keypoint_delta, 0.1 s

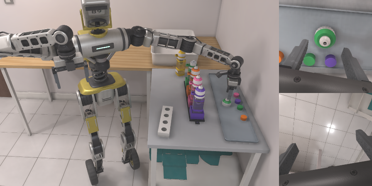R -292 538 843, 0 100 0, 92 0 40, 110. L 514 823 1132, 0 100 0, 25 0 97, 64. Base. Camera 903, -1 58 81, 100 2 0

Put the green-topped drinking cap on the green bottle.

R500500500 L499515499501500500501500500 B500500500
